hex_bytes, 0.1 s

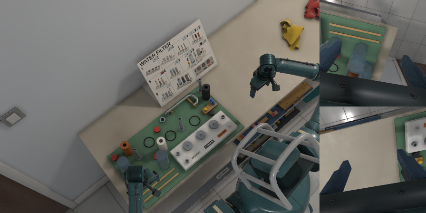R 289 1327 763, -1 100 0, -78 -1 -62, 86. L -237 1321 320, 0 100 -1, -79 0 -62, 110. Base. Camera 2393, -12 88 47, 99 13 0

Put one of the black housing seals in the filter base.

7808F7868800800800954800800800800800800000800800800
